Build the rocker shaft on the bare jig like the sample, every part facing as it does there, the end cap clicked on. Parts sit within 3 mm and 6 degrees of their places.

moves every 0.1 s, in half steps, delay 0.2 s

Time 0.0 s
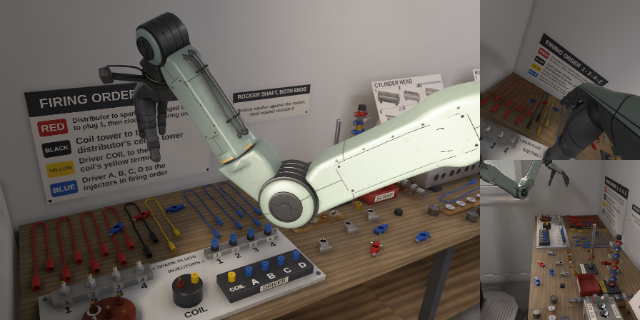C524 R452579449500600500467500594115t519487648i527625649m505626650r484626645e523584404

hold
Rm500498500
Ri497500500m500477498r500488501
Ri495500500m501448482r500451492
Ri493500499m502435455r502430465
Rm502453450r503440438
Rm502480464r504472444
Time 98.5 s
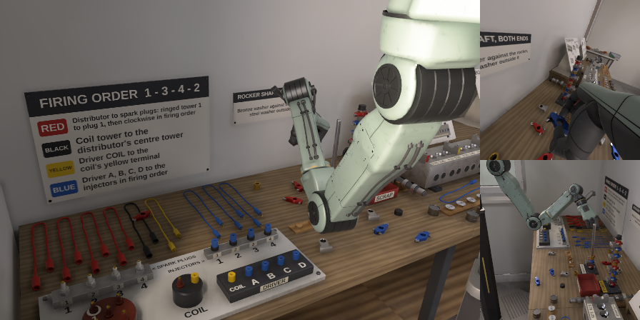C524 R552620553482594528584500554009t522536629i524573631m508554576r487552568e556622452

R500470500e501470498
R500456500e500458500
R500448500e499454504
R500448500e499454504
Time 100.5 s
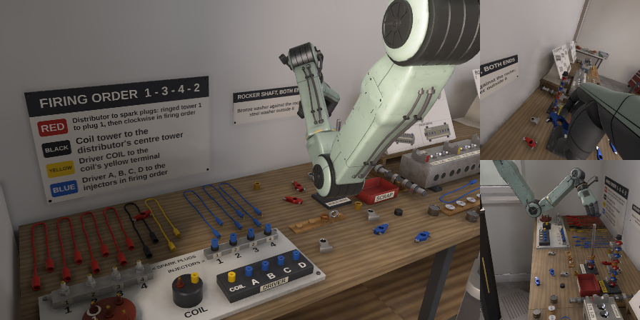C524 R562597554486594531592500539009t522536629i524573631m508554576r487552568e558598455

R564496508500534500500
R558496507501530498500
R544498507501522498500
R526498503500514500500
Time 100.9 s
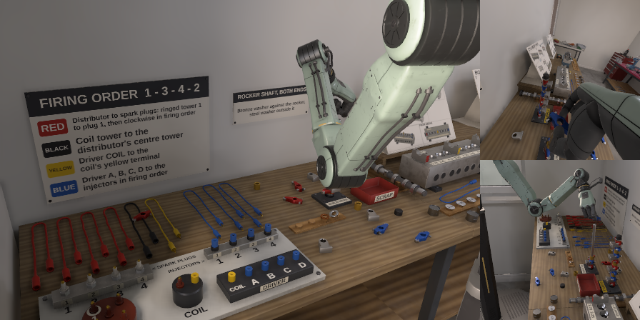C524 R577597556494594534599501515009t522536629i524573631m508554576r487552568e561595460

R513498500500508500500
hold
hold
hold
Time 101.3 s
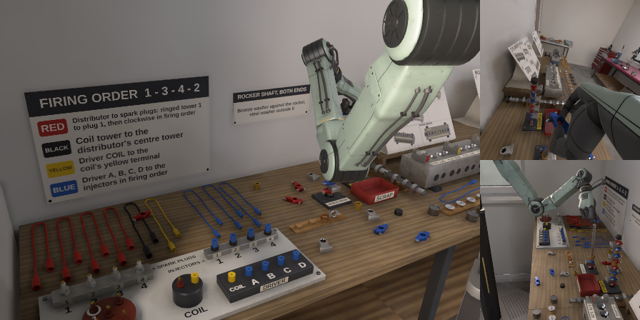C524 R583597557498594534600501505009t522536629i524573631m508554576r487552568e562594462

hold
hold
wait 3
R499514498498500499500
R499528498496500499500
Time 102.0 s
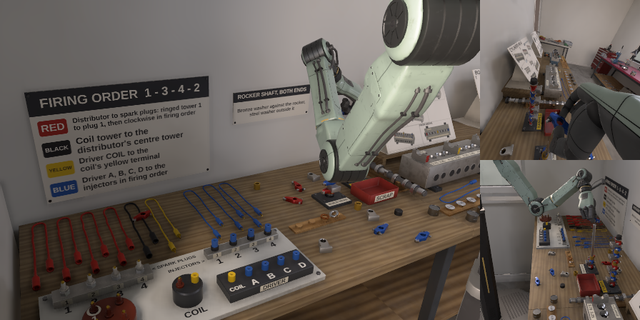C524 R583597557498594534600500505009t522536629i524573631m508554576r487552568e561594462

R499530498
R499528498
R498530499500506500500
R500536500500514500500
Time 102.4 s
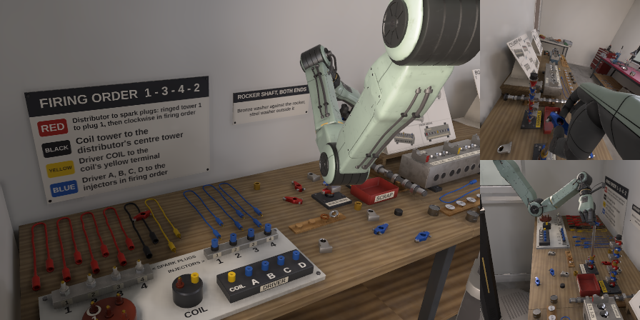C524 R582603556498595533600500505009t522536629i524573631m508554576r487552568e562596459

R499550498500522500500
R499564498500532500500
R499572498500536500500
R499572498500538500500
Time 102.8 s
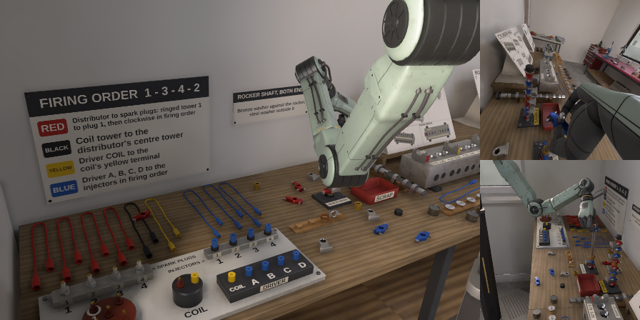C524 R582614557504595532599500489009t522536629i524573631m508554576r487552568e560596459

R499574498500538500500
R498574499500538500500
R498574499500536500500
R498570499499536502500
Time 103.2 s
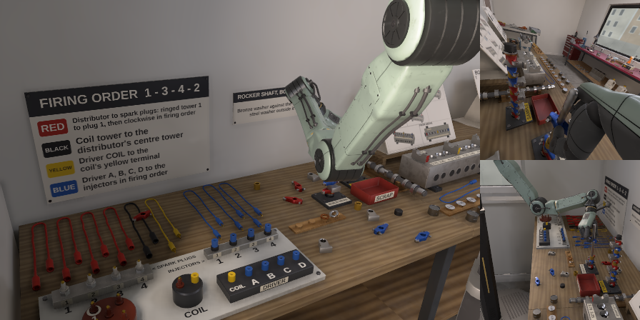C524 R582630557513594530592499461009t522536629i524573631m508554576r487552568e558592464

R498564499499532502500
R500556500500528500500t501506498
R501546498500522500500t501503499i501497498
R501532498501516502500t501500500i500500501
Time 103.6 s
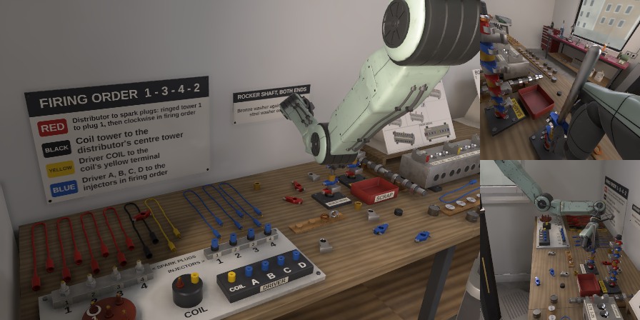C524 R582645556521594526580499440009t522536629i524573631m508554576r487552568e557584473

R501518498501508502500t500499500i500501500
hold
Rt500499499i500501499
Rt499499499i499502499
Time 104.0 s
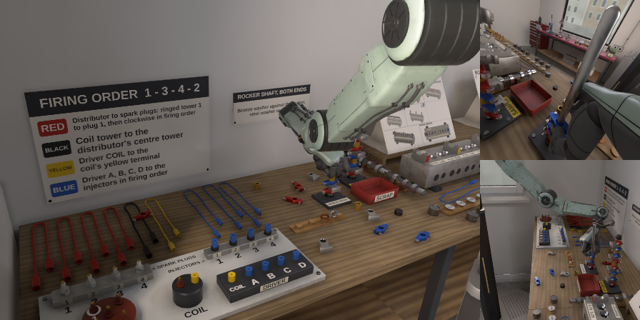C524 R582650556522594525575500434011t523534630i524574631m508554576r487552568e557580476

Rt499495500i499506500m500500501r500499501
Rt499491500i499510500m500499506r500498505
Rm500498509r500499506
Rt500498500m500498509r500499506
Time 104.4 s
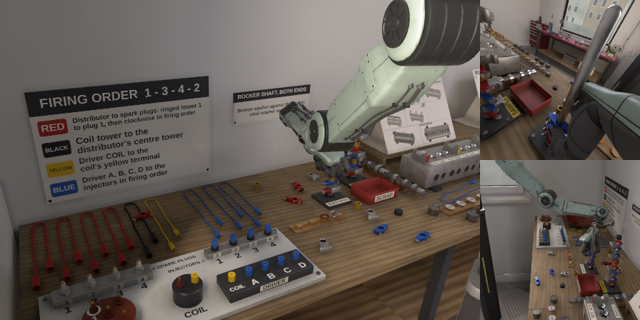C524 R582650556522595524575500434019t522529629i523580630m508554577r487551569e557581476

Ri500500501m500499508r500498508
Rt500505499i500495500
R500498500t500506499
Ri501495500
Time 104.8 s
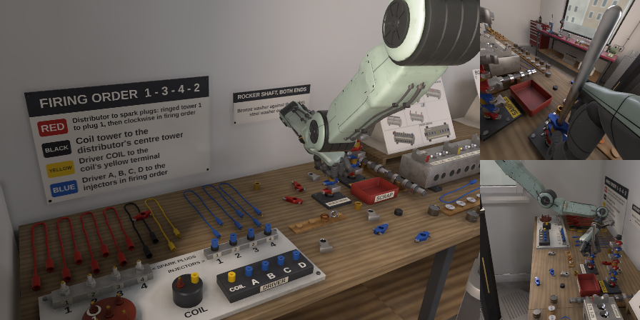C524 R582650556522595525575500434021t522527629i523583631m508552588r487548579e557581476

R500498500i501495500
Ri500495500
Rt500502500i500495500
Rt500503500i500495500
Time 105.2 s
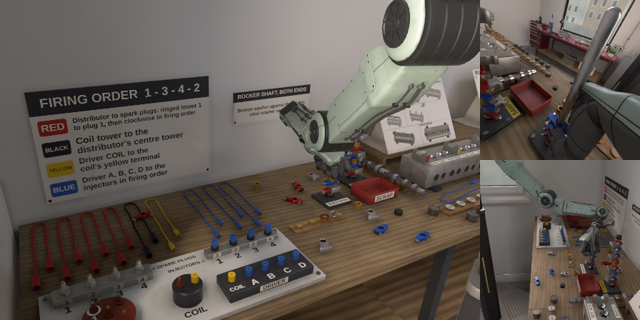C524 R582650556522595525575500434013t522532628i524576631m508552589r487548580e557581476

Rt501504500i501495500
Rt501500500i500499499
Rt501502499i501497498m500500499r500500499
Rt501505498i501495497m500500496r500500496
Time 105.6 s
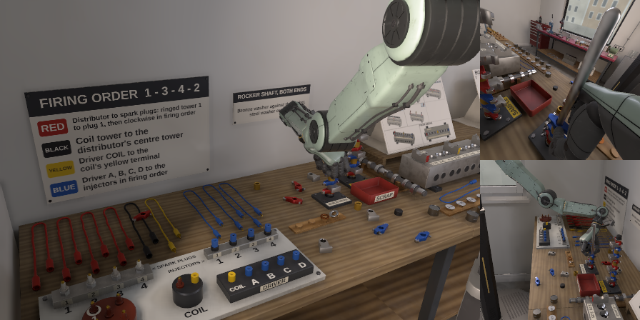C524 R582650556522594525575500434009t522534629i524573631m508552589r487548580e557581476

Rt500507497i501493497
Rm500500496r500500496
R500498500500504500500t500507498i501492497m500500496r500500497
R501496498500508500500t500506498r500500497
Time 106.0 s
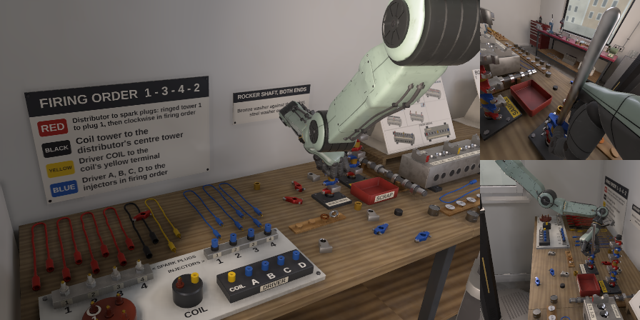C524 R582650556522594525575500434008t523536628i524573630m508552585r487548576e557581476

R501498498500510500500t500503499i501496499m500500499r500500499
R500502500500510500500t500500499i500500499m500500503r500500502
R500502500500508500500t500499499i500501499m500500503
Ri500501499
